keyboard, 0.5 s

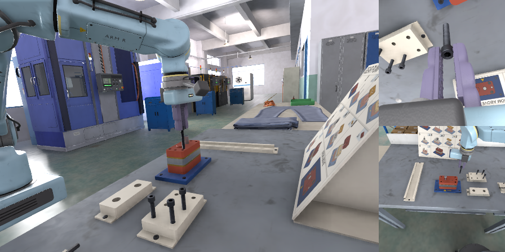R -30 82 482, 1 100 1, 63 -1 77, 11. Camera 237, -1 18 98, 100 8 0

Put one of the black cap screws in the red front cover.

> a4 f6 w30 q11 x11
